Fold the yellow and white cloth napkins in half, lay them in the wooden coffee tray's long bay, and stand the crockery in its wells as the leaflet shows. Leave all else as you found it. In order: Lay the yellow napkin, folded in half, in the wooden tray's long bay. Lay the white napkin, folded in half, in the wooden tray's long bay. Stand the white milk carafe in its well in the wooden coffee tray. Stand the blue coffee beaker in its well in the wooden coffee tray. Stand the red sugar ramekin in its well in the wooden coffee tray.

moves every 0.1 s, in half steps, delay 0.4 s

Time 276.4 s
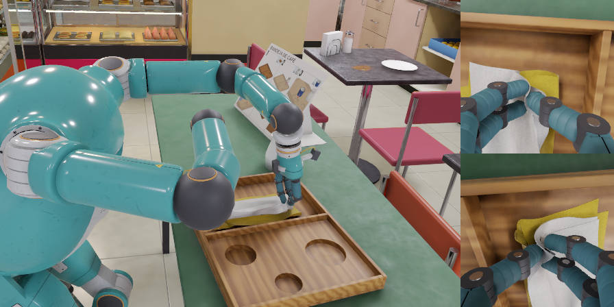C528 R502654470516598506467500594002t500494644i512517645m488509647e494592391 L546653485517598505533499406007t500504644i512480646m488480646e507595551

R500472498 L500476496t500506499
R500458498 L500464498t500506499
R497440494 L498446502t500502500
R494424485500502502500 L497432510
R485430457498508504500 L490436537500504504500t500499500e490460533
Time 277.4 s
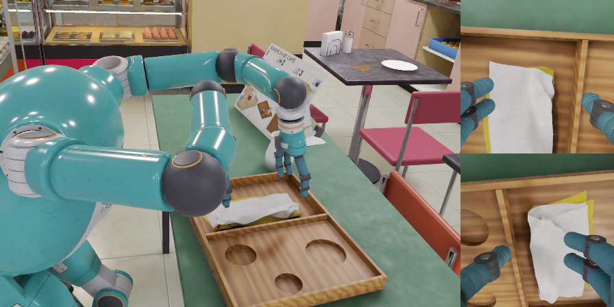C528 R501635464515599505470499595052t500465646i512534647m488534646e490582386 L546637488516599505532500405086t500553646i512450647m488450647e506586552

R465470403497518508500e410486432 L474488593499508508500
R467470405497520510500 L472488594499508508500
R470470409499518510500 L472488596499508508500
R472472415499516508500 L474490595499508508500
R479478434499514506500 L476490587499508508500
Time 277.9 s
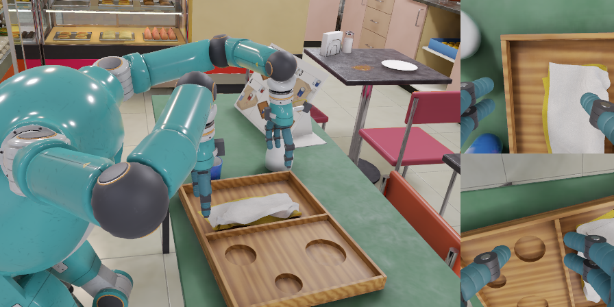C528 R492625438509600503487498599052t500465646i512534647m488534646e470576364 L539631513510599502525500403085t500552645i512450647m488450647e498584576

R485486455498510504500 L479490581499506508500
R493494477 L483492562499504506500
L489496542500504504500
L494498521
hold
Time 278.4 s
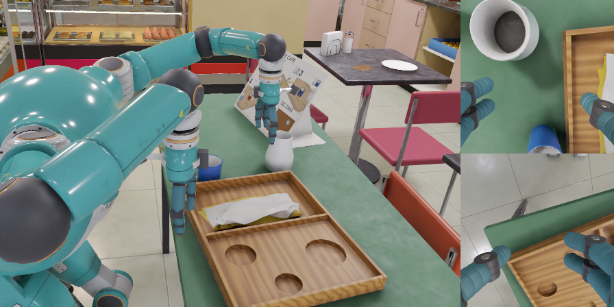C528 R483617415501600501503498600052t500465646i512534647m488534646e445575351 L532628538503600500517500401085t500552645i512450647m488450647e484583595

L502500500
hold
hold
hold
B501498500
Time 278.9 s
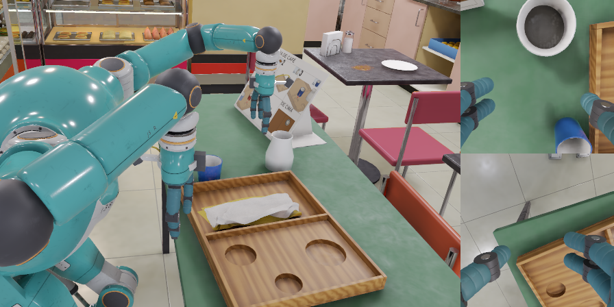C528 R482616412500600501505499600052t500465646i512534647m488534646e442575350 L529627548500600500514500401085t500552645i512450647m488450647e478583601

B504493500
B509486500
B513478500
R502502496500500502500 B516472500
B518469499
B518468499
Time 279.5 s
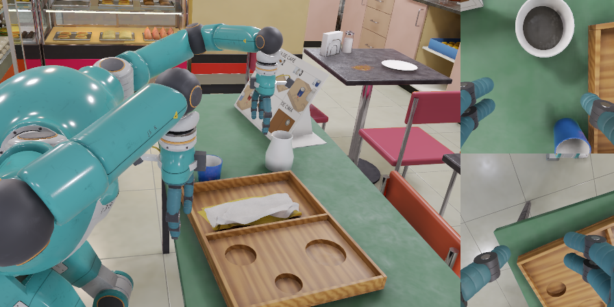C528 R483616411501600501505499600052t500465646i512534647m488534646e443575349 L529627547500600500514500401085t500552645i512450647m488450647e479583600

B518469500
B516472500
B513477500
B510483500
B506490500
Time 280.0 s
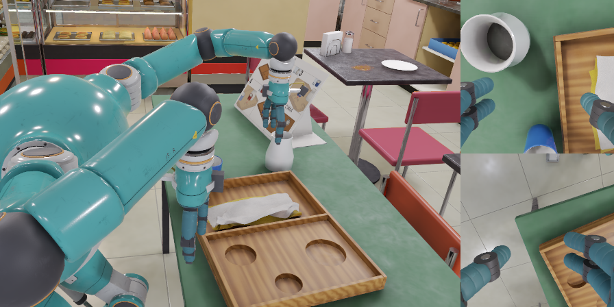C528 R491616395500600501505499600052t500465646i512534647m488534646e451575334 L538627531500600500514500401085t500552645i512450647m488450647e487583584

hold
hold
L498500518 B500500500
L500500536500502500500
L501500560500504500500
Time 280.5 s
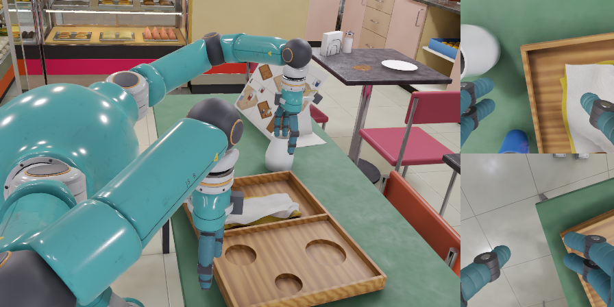C528 R497616383500600501505499600052t500465646i512534647m488534646e457575322 L544627519500600500514500401085t500552645i512450647m488450647e493583572

L497500581500506500500
L496500591500506500500
L498500587500506500500
L499500566
L499500544500502500500
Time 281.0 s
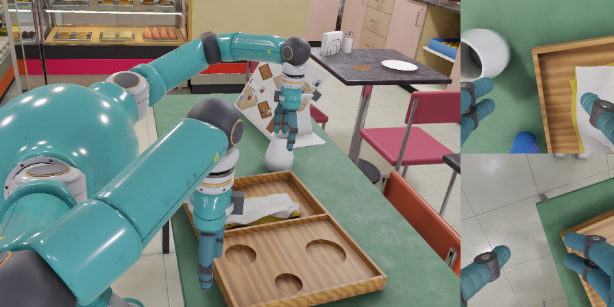C528 R497616383500600501505499600052t500465646i512534647m488534646e457575322 L544627527500600500513500401085t500552645i512450647m488450647e489583576

L500500522
hold
L500500500
hold
L500502500t500499500m500501500
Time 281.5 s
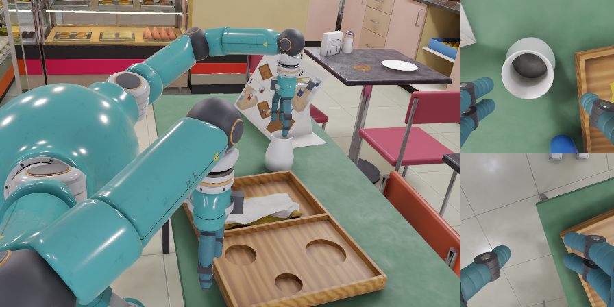C528 R497616383500600501505499600052t500465646i512534647m488534646e457575322 L544627547500600499508499400085t500552645i512450647m488450647e479582582

L508512503t500495500i500503500m500503500
L515526506t500499500i500499500m500501500
L513542505502500502500i500501500
L506550503
L502544502
L500532500
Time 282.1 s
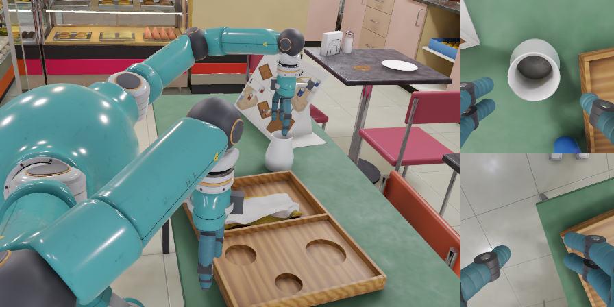C528 R497616383500600501505499600052t500465646i512534647m488534646e457575322 L544628548500600500508500400083t500551645i512450647m488451647e479583582

L500518500
hold
hold
hold
Lt500495500i500504500m500505500
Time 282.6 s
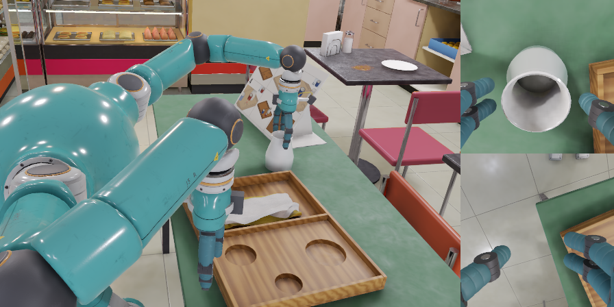C528 R497616383500600501505499600052t500465646i512534647m488534646e457575322 L546639549500600501508501400082t500550645i512451647m488451647e480586582

hold
Li500504500m500505500
Lt500498500i500504500m500505500
Li500504500m500505500
Lt500498500i500505500m500505500
Lt500495500i500505500m500505500
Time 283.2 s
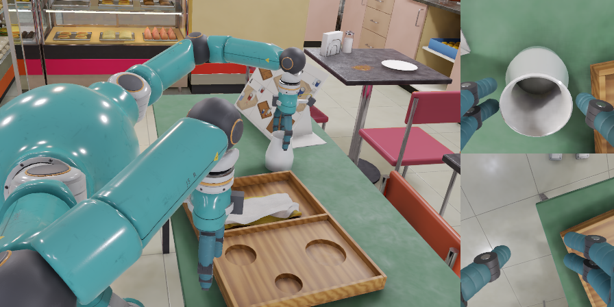C528 R497616383500600501505499600052t500465646i512534647m488534646e457575322 L546640549500600501508501400075t500546645i512454647m488455647e480586582

Li500505500m500505500
Lt500495500i500505500m500505500
Lt500495500i500505500m500505500
Lt500495500i500505500m500505500
Lt500495500i500505500m500501500
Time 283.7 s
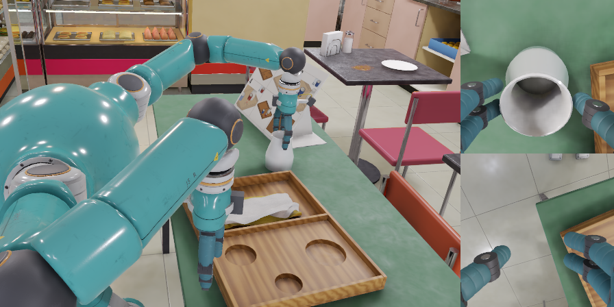C528 R497616383500600501505499600052t500465646i512534647m488534646e457575322 L546640549500600501508501400065t500543645i512460647m488462647e480586582

Lt500495500i500505500m500499500
Lt500501500i500506500
Lt500497499i500503499m500504499
Lt500491498i500507498m500508498
Lt500484497i500510498m500512498
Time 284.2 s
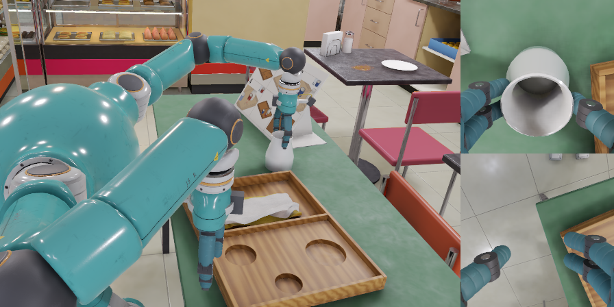C528 R497616383500600501505499600052t500465646i512534647m488534646e457575322 L546640549500600501508501400054t500537645i512466647m488466647e480586582

Li500510498
L500490498t500485497i500511498m500511499
L500472496t500485497
L502454484m500512498e509482491
L506438459e522484483
L511442434e539492473
L515464414e549496466
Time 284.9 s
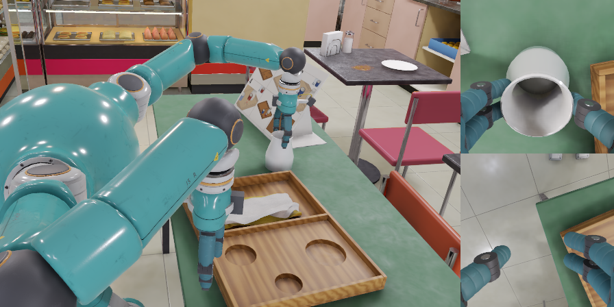C528 R497616383500600501505499600052t500465646i512534647m488534646e457575322 L546639549500600501508501400050t500535645i512468647m488467646e480586582

L515482400
L515492396
L517498396i500506499m500513497
L517498396
L515500396
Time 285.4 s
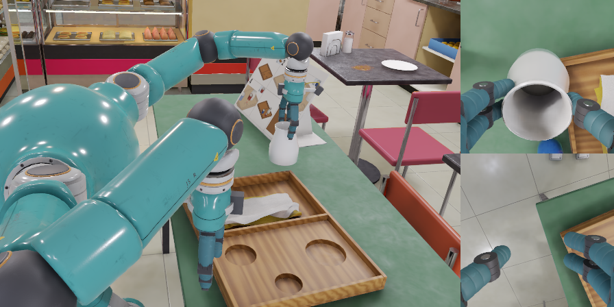C528 R497616383500600501505500600052t500465646i512534647m488534646e457575322 L548627535500600501508501400048t500534645i512471646m488467647e488583576

L515498396
L515498396
L515498396498500498500e542494425
L515500400
L513498404
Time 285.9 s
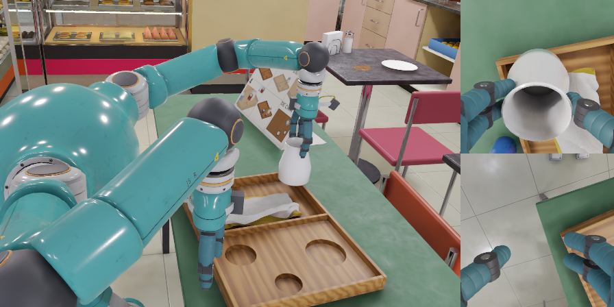C528 R497616383500600500505500600052t500465646i512534647m488534646e457575322 L552626506499600501508501400048t500534645i512471646m488467647e505584561

L511498418
L509498441
L506498465
hold
L500498498
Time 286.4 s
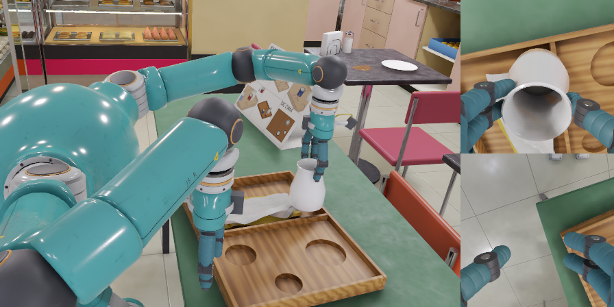C528 R497616383500600500505500600052t500465646i512534647m488534646e457574322 L556626478500600500508500400048t500534645i512471646m488467647e516584539

hold
hold
L502500486
L507502469500500502500
L510502449
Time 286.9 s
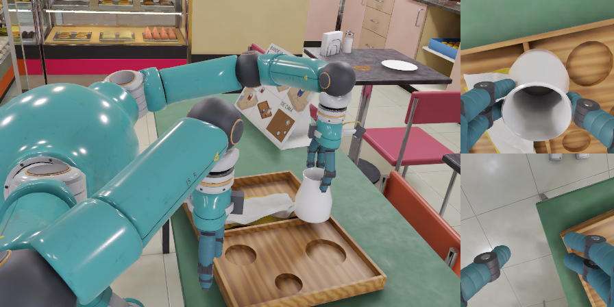C528 R497616383500600501505499600052t500465646i512534647m488534646e457574322 L557625469500600500508500400048t500534645i512471646m488467647e518583531

L515502432502500504500
L516504426
L514506428502502502500
L511514440500500502500
L509524455500500502500
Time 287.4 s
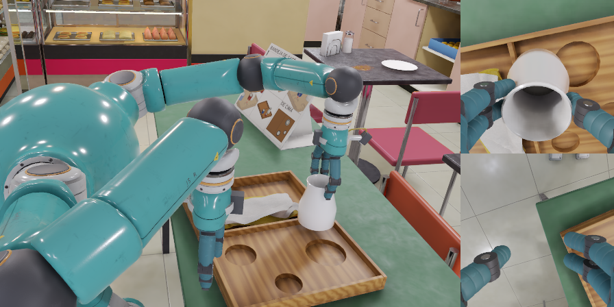C528 R497616383500600501505500600052t500465646i512534647m488534646e457574322 L559626461498600500508500400048t500534645i512471646m488467647e520584524

L505532475
L501534492
L500528500
L500518502
L500516500
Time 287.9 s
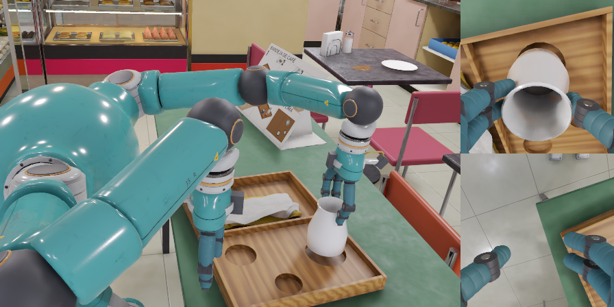C528 R497616383500600501505499600052t500465646i512534647m488534646e457574322 L562631445496600502508502400048t500534645i512471646m488467647e520585503

L500514500
L500508500
hold
hold
Rt500492500i500509500m500508500 Lt500493499i500503500m500507499
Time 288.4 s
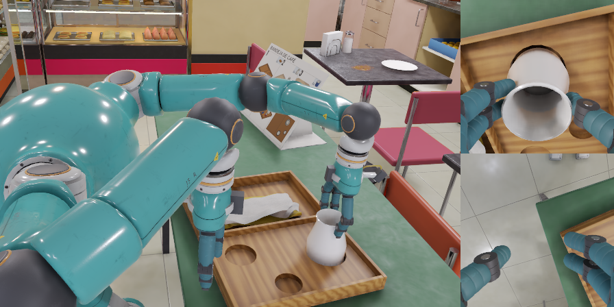C528 R497616383500600501505499600052t500465646i512534647m488534646e457574322 L562638444496600502508502400048t500534645i512471646m488467647e521589503

Rt500483500i500517500m500517500 Lt500501500i500501500m500501500
Rt500481500i500519500m500519500 Lt500502500i500499500m500499500
Rm500513500 Lt500503500i500497500m500497500
Lt500503500i500496500m500496500
Lt500508500i500488500m500492500
Lt500515501i500478500m500485500
Li500479500m500488500
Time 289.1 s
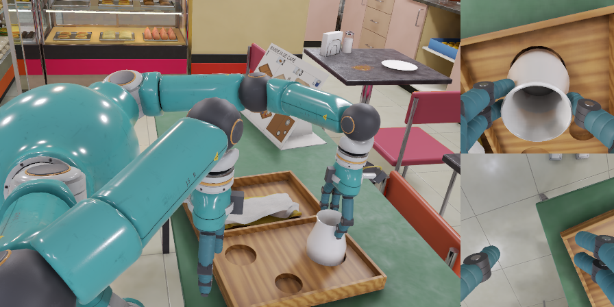C528 R497616383500600501505499600080t500451646i512548647m488548647e457574322 L562638445496600502508502400051t500536645i512470646m488465647e521589503

L500500500t500508500i500490500
hold
Li500502500
hold
R499502510 Li500501500
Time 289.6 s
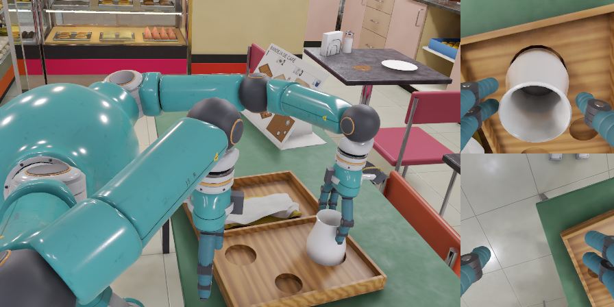C528 R497616383500600501505499600092t500445646i512554647m488554647e457574322 L562638444496600502508502400080t500549646i512451647m488452647e521589503

R499504528500504500500
R498508555500506500500
R497512581500508500500
R497514599500510500500 L500492500
R498514605500512500500e602490567 L500474500500500498500
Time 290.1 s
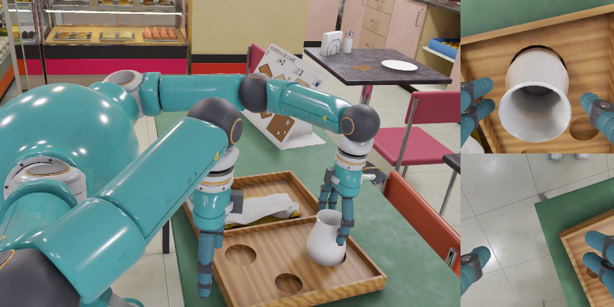C528 R497617385500600501505499600092t500445646i512554647m488554647e458574322 L562638444496600502508502400085t500551645i512449647m488450647e521589503

R496516607500512500500e597486580 L495454513497500494500
R494516609500512502500e593486592 L487440532497500494500
R496516611502512502500 L478448557498502496500
R498516609502512500500 L471470580500502498500
R496516609500512500500 L466488594500502500500
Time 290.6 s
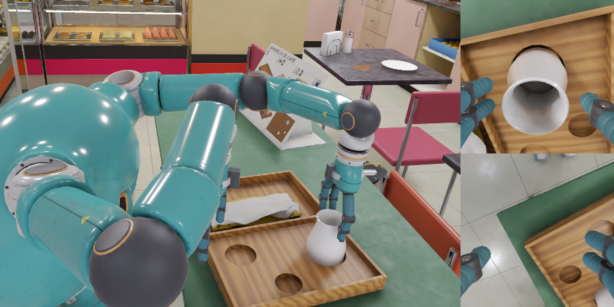C528 R496620409500600500515500599092t500445646i512554647m488554647e481573334 L562634445497600502508502400085t500552645i512449647m488450647e521588503

R494516609500512500500 L462492597500502500500
R496516607502512500500e535488613 L463492599500502500500
R496514607502512500500 L464492597500502502500
R496514607502512500500 L462494597500504502500e462496591
R496516609502510500500 L462494597e454492590
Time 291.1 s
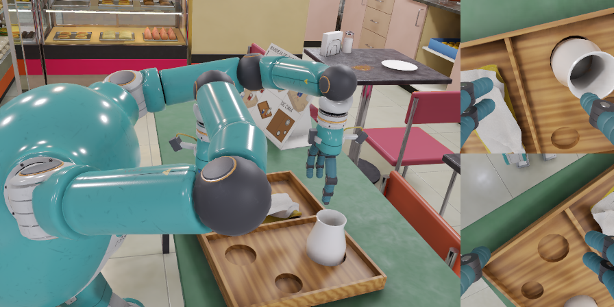C528 R495625440500600500526501597092t500445646i512554647m488554647e503570362 L555625464500600500506500400085t500552645i512449647m488450647e520583524

R496516607500510498500 L464494597500502502500e449494584
R496516607500512498500 L464492597500502502500e443494581
R496516609502512500500 L462492597500504502500
R496516609502512500500 L462492597
R496516607502512500500 L464494597
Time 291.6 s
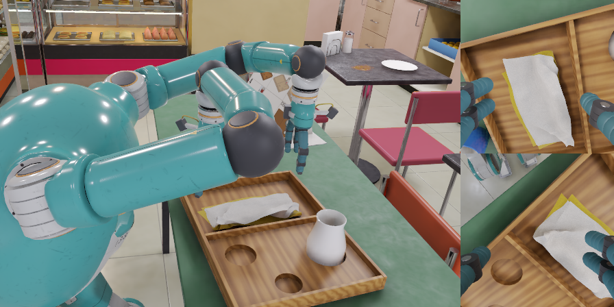C528 R494629470500600500536501593092t500445646i512554647m488554647e510569393 L545623491501600500504500400085t500552645i512449647m488450647e510582552

R496514607502512500500 L464494597500502500500
R498514605502510500500e458514595 L462494597500504500500
R497514603502510498500e450516594 L463492599
R498512587502510498500e451518584 L462492597500502502500
R497508563e460514559 L464492597
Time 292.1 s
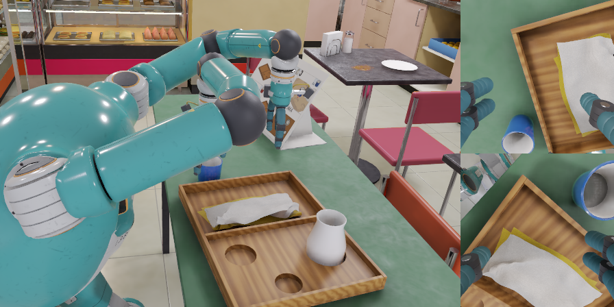C528 R493634500500600499547501588092t500445646i512554647m488554647e507571423 L535621518500600500502500400085t500552645i512449647m488450647e492581573

R500504536502504500500 L464494597502502500500
R500502514 L464494597502504500500
R500500502 L462492597
L462492597500502500500
L464494597500502500500e434492503
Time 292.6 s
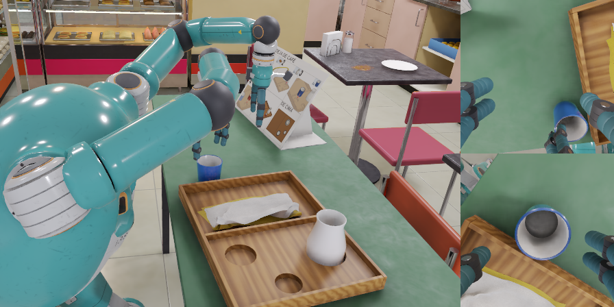C528 R492637522500600499554501584092t500445646i512554647m488554647e494576447 L525619545500600500499500400085t500552645i512449647m488450647e468578586

L462494597
L464494595502502502500
L466494590502504502500
L470494576
L478496555
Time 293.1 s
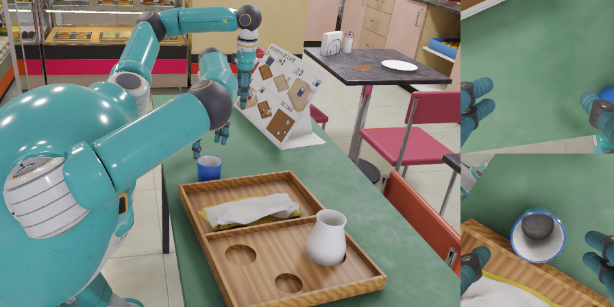C528 R492637523500600500555500584092t500445646i512554647m488554647e493577448 L515617572500600500497500400085t500552645i512449647m488450647e445574589

L487498532
hold
L500500502
hold
hold
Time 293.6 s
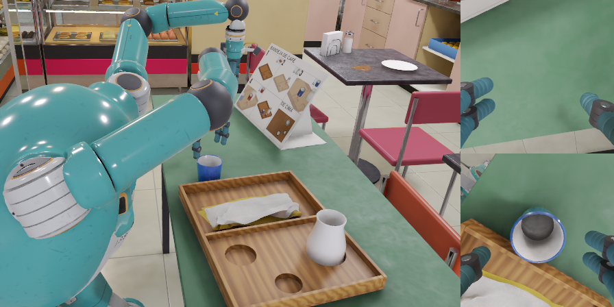C528 R492637523500600500554500584092t500445646i512554647m488554647e493577448 L508616592500600500495500400085t500552645i512449647m488450647e435572588

R500518500t500501500i500499500m500499500
R502538500
R502552500
R502556500
R500548500
R500536500e500512504
